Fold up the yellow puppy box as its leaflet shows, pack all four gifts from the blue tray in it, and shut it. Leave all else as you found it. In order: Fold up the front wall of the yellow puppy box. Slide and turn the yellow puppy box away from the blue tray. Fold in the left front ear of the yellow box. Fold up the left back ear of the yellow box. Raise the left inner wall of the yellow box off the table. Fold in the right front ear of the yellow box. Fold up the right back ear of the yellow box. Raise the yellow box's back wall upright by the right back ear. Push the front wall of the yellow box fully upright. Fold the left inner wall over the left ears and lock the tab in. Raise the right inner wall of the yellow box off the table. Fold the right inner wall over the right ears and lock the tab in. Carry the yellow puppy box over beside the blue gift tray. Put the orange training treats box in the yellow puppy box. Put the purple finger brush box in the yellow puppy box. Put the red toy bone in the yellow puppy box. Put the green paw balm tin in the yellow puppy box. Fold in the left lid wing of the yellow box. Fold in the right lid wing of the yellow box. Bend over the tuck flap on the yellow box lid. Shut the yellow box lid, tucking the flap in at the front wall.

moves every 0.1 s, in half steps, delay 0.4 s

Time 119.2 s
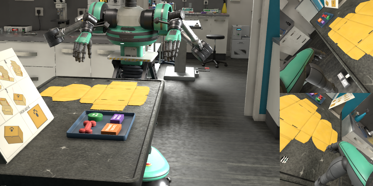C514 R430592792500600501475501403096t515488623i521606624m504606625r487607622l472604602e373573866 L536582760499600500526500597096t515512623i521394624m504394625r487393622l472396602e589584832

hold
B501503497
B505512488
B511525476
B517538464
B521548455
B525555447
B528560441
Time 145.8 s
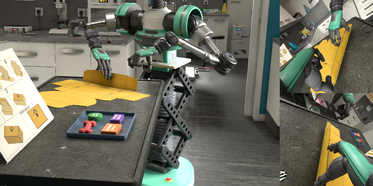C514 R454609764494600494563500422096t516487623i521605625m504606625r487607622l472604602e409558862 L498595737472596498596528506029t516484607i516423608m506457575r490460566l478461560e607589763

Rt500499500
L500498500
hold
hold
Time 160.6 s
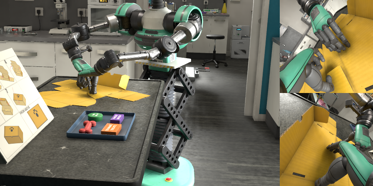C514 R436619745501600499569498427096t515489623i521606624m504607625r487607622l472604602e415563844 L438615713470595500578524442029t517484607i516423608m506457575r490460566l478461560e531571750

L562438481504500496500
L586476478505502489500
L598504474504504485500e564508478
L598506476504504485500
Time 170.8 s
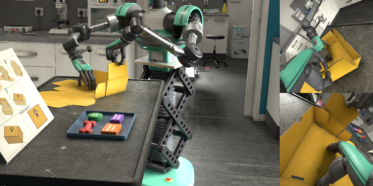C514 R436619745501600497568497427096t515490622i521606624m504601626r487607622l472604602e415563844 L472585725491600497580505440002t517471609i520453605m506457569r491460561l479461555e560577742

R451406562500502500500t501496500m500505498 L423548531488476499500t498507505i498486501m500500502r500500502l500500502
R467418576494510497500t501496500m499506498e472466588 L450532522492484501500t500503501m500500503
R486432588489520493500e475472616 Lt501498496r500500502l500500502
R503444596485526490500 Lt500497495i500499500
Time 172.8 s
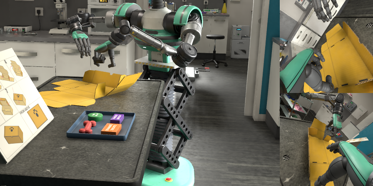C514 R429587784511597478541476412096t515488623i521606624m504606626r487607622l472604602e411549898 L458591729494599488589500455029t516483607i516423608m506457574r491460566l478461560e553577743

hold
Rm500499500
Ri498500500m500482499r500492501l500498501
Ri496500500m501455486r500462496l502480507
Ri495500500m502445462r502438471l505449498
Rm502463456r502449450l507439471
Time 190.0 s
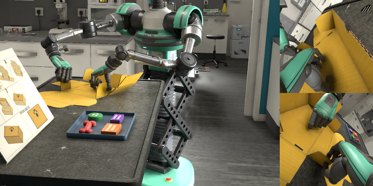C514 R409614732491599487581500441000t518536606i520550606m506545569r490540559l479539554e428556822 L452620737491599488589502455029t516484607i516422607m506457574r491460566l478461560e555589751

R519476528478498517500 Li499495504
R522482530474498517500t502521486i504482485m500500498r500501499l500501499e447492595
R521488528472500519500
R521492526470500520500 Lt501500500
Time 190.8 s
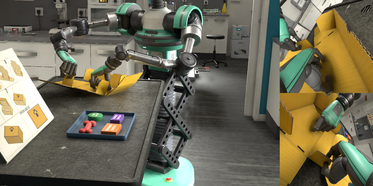C514 R412609737477592469582501442000t518536607i520550608m506545564r490542556l478542551e413555845 L452620737491599488589502454030t515484607i516422608m506457574r491460566l478461560e555589751

R526512529472498519500
R537522542474498519500
R544530549478498515500 Li500498503
R537532538487498510500
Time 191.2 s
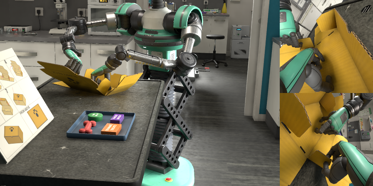C514 R416607741464577448582500443000t518537607i519550608m506545563r490543556l478542551e408555862 L452620737491599488589502454030t516484607i516421608m506457574r491460566l478461560e555589751

R520526518
R506516503500498500500
R502512498t503521486i505480482 Li500499503
hold
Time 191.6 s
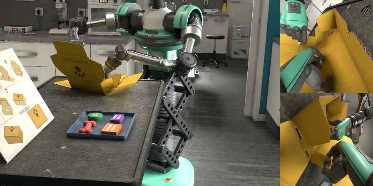C514 R422609749456562435583500444000t517537607i519550608m506545563r490543556l478542551e408558873 L452620737491599488589502454030t516484607i516421608m506457574r491460566l478461560e555589751

Li500499502
hold
Li500499502
hold
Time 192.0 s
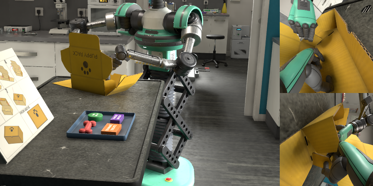C514 R424610750456561434583500444000t518537607i519550608m506545563r490543556l478542551e408559874 L452620737491599488589502455030t516484607i516421608m506457574r491460566l478461560e555589751

Li500500503
hold
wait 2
R502510498
R504514502
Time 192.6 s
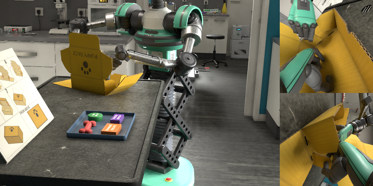C514 R424610750456561434583500444000t517537607i519550608m506545563r490543556l478542551e408559874 L452620737491599488589502455029t516484607i516422607m506457574r491460566l478461560e555589751

R507518505
R507516505
hold
hold
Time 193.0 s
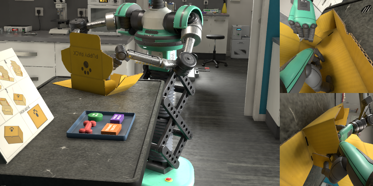C514 R424611750456561434583500444000t517537607i519550608m506545563r490543556l478542551e408559874 L452620737491599488589502455029t516484607i516423607m506457574r491460566l478461560e555589751

R502512500 L503476506i500497503
L504438514500500496500
L507416521507502505500i500499500
Rt503520487i505480481 L517424524514506514500i500501498
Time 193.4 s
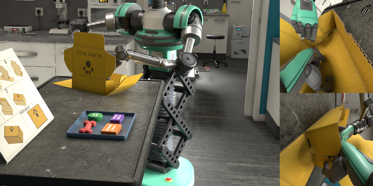C514 R425611751456561434583499444000t517537607i519550608m506545563r490543556l478542551e408560874 L452620737492599488589502455028t516484607i516424607m506457574r491460566l478461560e555589751

R502514500 L523440525521510522500i500501498
L525446525523512525500
L525448525525512525500
L527452527525514525500
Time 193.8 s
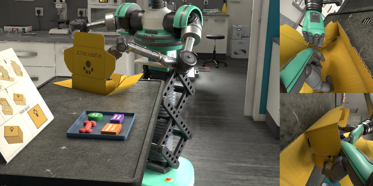C514 R425611751456561434583499444000t517537607i519550608m506545563r490543556l478542551e408560875 L453609740490599490589504454030t516484607i516421610m506457574r491460566l478461560e555587749

L536468534525514523500
L547486541527514521500
L556498546527516521500
L558502548527516521500
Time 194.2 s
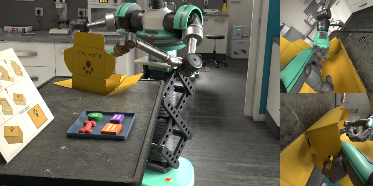C514 R425611751456561434583499444000t517537607i519550608m506545563r490543556l478542551e408560874 L458596747471595509581529449029t516484607i516422608m506457574r491460566l478461560e563591750

L552512552522510518500
L542522551516504512500
L522544534
L503558508
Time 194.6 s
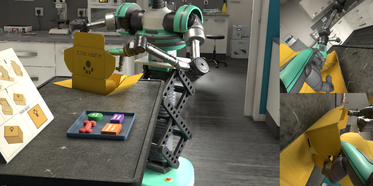C514 R425611751456561434583499444000t517537607i519550608m506545563r490543556l478542551e408560874 L469594757459587528569550448029t516484607i516422608m506457574r491460566l478461560e573598757

L479548478
L465522458
L462498452
R502514500500500500500 L471494461
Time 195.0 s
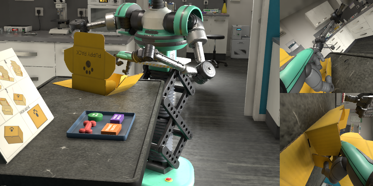C514 R425611751456561434583499444000t517537607i519550608m506545563r490543556l478542551e408560874 L474601764454582535565557450029t516484607i516422608m506457574r491460566l478461560e581603764

R500516500491502507500t503520488i505479480 L485494478
R500516500480504515500 Lt499500500
R500518500474506519500
R498518500474506519500 L500496500
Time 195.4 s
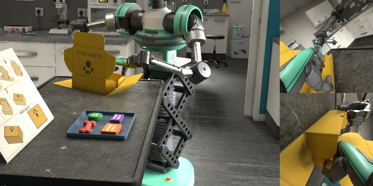C514 R425611751456561434583499444000t517537607i519550608m506545563r490543556l478542551e408560874 L468603757455582535565557450029t516484607i516422608m506457574r491460566l478461560e575602762

R496516502484504514500 L506468501
R496514502t503522485i504482485 L520440500500500502500
R496514502493500507500 L552434480501498506500
R496512502489500509500 L582448458503496512500
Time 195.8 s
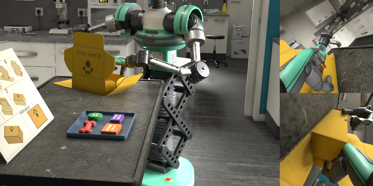C514 R425612750449547427582499442000t517536607i520550608m506545563r490543556l478542551e411568878 L467603755455582535565557451029t516484607i516422608m506457574r491460566l478461560e572601761

L600458444504496514500
L600462440506496515500
L589474431504496514500
L575488419501496510500e536484494
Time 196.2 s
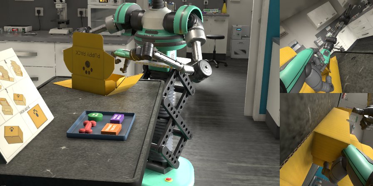C514 R425611750447543426581499441000t517536607i520550608m506545563r490543556l478542551e413573880 L474592753452581534564559451029t516484607i516422608m506457574r491460566l478461560e575600759

L563502404499496506500
L554510393498496504500
L549516389498496504500
L543520390496496504500
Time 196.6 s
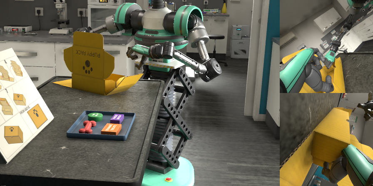C514 R425611751447542426581500441000t517536607i520550608m506545563r490543556l478542551e413573880 L494585738442574534559567455029t516484607i516422608m506457574r491460566l478461560e589597760

L515532391
L484542401498498500500
L475532439
L485516476
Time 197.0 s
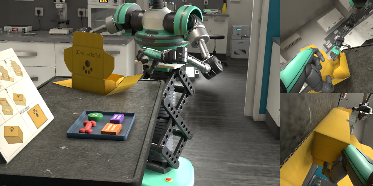C514 R425611751447542426581500441000t517536607i520550608m506545563r490543556l478542551e413573880 L504588716438572531558568456029t516484607i516422608m506457574r491460566l478461560e587593755

hold
hold
R498514500 L498500500
hold
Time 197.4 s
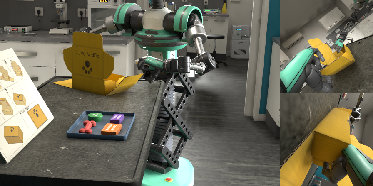C514 R424611751447542426581499441000t517536608i520550608m506545563r490543556l478542551e413574880 L502593703438572531558569456029t516484607i516422608m506457574r491460566l478461560e578588748

hold
L496500500
L496500500
hold
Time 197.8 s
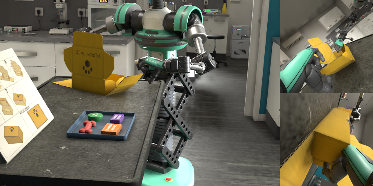C514 R425611751447542426581500441000t517536607i520550608m506545563r490543556l478542551e413574880 L502594703438572530558568456029t516484607i516422608m506457574r491460566l478461560e578588748

hold
hold
Lt501502504i500497505m500500504r499500501
Lt504509512i500489513m499497520r499501514l501501504
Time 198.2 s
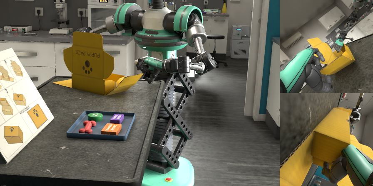C514 R425611751447542426581500441000t517536608i520550608m506545563r490543556l478542551e413574880 L502594703438572530558568456029t516484607i516422608m506457574r491460566l478461560e578588748

Lt500518516i502479516m498476542r498489539l501500525
Lt497524511i504478509m498445544r496456552l497477545
Lt499517504i505487502m499448527r498434537l492442538
Lt499509499i503495499m500464506r500452514l493439514
Lt499504499m500484499r501476500l496464497
Lr500491498l500488495
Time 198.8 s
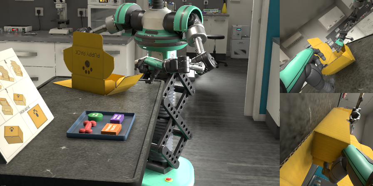C514 R425611751447542426581500441000t517536608i520550608m506545563r490543556l478542551e413574880 L502594703438572530558568456060t517498622i517403625m504444610r489456597l480463578e578588748

Lt500501500m500497500r500495499l500495497
L503508490498500496500t500494501i500503500m500505500r500503499l501500500
L514532462493502489500t500489503m500503501r500505500
L520554447490504485500t500496501i501498499m500501500r500503500l500501501
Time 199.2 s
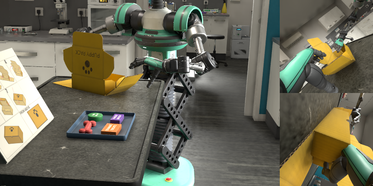C514 R425611751447542426581500441000t517536608i520550608m506545563r490543556l478542551e413574880 L502594703438572530558568456096t515511623i521396625m504397625r488398623l472401605e578588748

L506564467t500498500i501499499m500505500r500503500
L484556502500502500500t500498500i500498499m500504500r500505500l500503502
L461534529505500505500t500496500i500498499m500505500r500505500
L450508540507500511500t500496500i500500498m500505500r500505500l500503502
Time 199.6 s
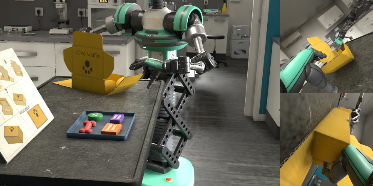C514 R425611751447541426581500441000t517536608i520550608m506545563r490543556l478542551e413574880 L503598698441576528561564453090t515505625i520403627m504397626r488398621l473400604e575583745

L447490543510498519500i500503498m500505500r500504500l500502501
L448482540513496525500t500497499i500505498m500505500r500505500l500504501e499536528
L450478540515494524500t500497500i500501499m500505500r500504500l500503501e499534528
L452476540513494521500t500496500i500505500m500505500r500505500l500503501
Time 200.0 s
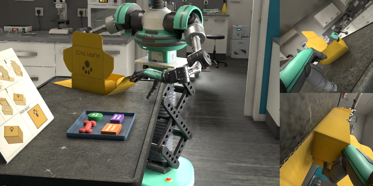C514 R425611751447542426581500441000t517536608i520550608m506545563r490543556l478542551e413573880 L501607698442576529560564452085t515503625i521405627m504402625r488403621l473404606e572585746

L454474538504494514500t500497500i500503500m500501500l500502501
L454476536496494504500t500488500i500507500m500502500r500505500l500505501
L454480536494494501500t501475498i500512500m500506499
L450486540494494499500t501474497i500513499m500509499r500504500l500504500
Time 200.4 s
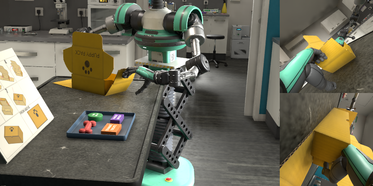C514 R425611751447542426581500441000t517536608i520550608m506545563r490543556l478542551e413573880 L489603708430563534550577461074t515498624i521408625m504410625r488409621l473408608e571593752

L439490549492492499500t500504500i500499500m500505500r500503500
L434496554488492497500
L443510549483494490500i501491501m500499501
L456526537479498478500i501492500
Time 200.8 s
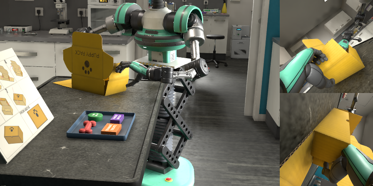C514 R424611751447542426581500441000t517536608i520550608m506545563r490543556l478542551e413573880 L480598715426561530549578461046t516479624i521421625m504415625r488415621l473413609e571598757

L473530523478502470500i501494500
L483524512478504466500
L489524509478504464500i501500500
L491524509477502462500t501496500i500501500m500501500r500504500l500504500
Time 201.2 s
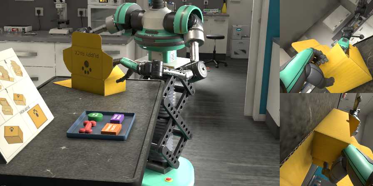C514 R424611751447542427581500441000t517536608i520550608m506545563r490543556l478542551e413573880 L469598724428567521554572457056t515488624i521417625m504417625r488417621l473415609e570601760

L493524509479502462500t501491499i499504500m500502499
L495526507480502464500t501491500
L495526505480502466500t502493500i500504500m500503500r500502500l500501500
L496526504482502468500l500501500
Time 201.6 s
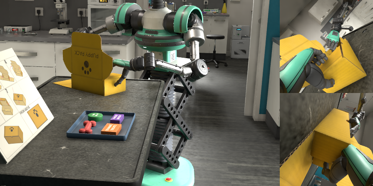C514 R424611751446542427581500441000t517536608i520550608m506545563r490543556l478542551e413573880 L467604727446584510567550446060t514490624i522414625m504417625r488417621l473415609e570596755

L496522502482502470500t503495500
L498520500485502472500t503493500i500503500m500504500r500502500l500503500
L500516498489500471500i500504500r500503500
L502516498494500468500t501492499i500504500m500504500l500503500
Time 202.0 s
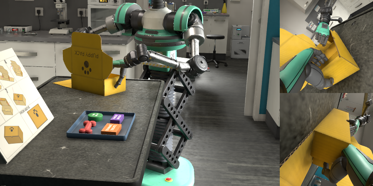C514 R424611751447542427581500441000t517536608i520550608m506545563r490543556l478542551e413573880 L467608728467594498576525440053t513486624i521417625m504419625r488421621l473419609e567591750

L502514498494500466500t501491499i500505500m500504500r500503500l500503500
L500512496494500470500t500491499i500505500m500505500r500503500l500503500
L500510496496500482500t500491499i500506500m501505500r500504500l500503500
L504508496499498492500t500490498i500506499m501505499r500504500l500503500
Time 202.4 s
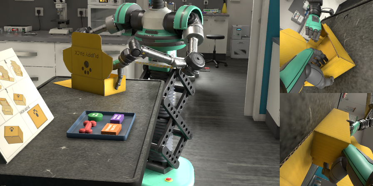C514 R424611751447542427581500441000t517536608i520550608m506545563r490543556l478542551e413573880 L467611727484598489578506438047t515482624i521420625m504422625r488423622l473422609e564588748

L504508496t500489498i500506499m500505499r500504500l500504500
L504506496t501489498i500506499m500505499l500504500
L504504498t501489498i500506499m500505499r500502500
L502500498t501488497i500506499m500506499r500503500l500503500
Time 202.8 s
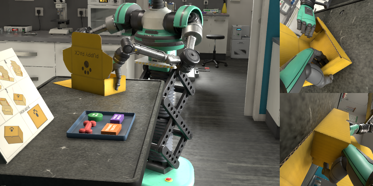C514 R424611751447542427581500441000t517536608i520550608m506545563r490543556l478542551e413573880 L468614727503599485578488438033t515476624i521427625m504428625r488428622l472426609e558584746

Lt502488497i500506499m500506499
L500500498502502502500t502487497i500506499m500505499r500503500l500503500
L502498498505502505500t502486496i500506499m500505499r500503500
L504496496509500511500t502485495i500506499m500505499l500503500
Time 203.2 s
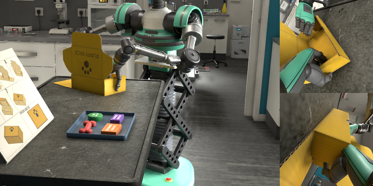C514 R424611751447542427581500441000t517536608i520550608m506545563r490543556l478542551e413573880 L469615726504599485578488439024t514470623i521431624m504431624r488431622l472430609e558584746

L504492496514500518500t502484495i500506499m500505499r500503500l500503500e524508501
L504492496513500523500t502484495i500506498m500505499
L500498502498500518500t502484495i500506498m500505499r500503500l500502500
L499504506487500510500t502484494i500506498m500505499l500503500
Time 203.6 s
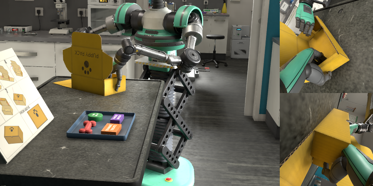C514 R424611751447542427581500441000t517536608i520550608m506545563r490543556l478542551e413573880 L470614725502599487578490438014t515465622i521437624m504437624r488436622l472433609e559585746

L497504506486500504500t502483493i500507498m500506498r500503500
Lt502481492i500507498l500502500
L494500503t503480492i499508498m501506498
Lt503478491i499509498m501507498r500504498l500502500
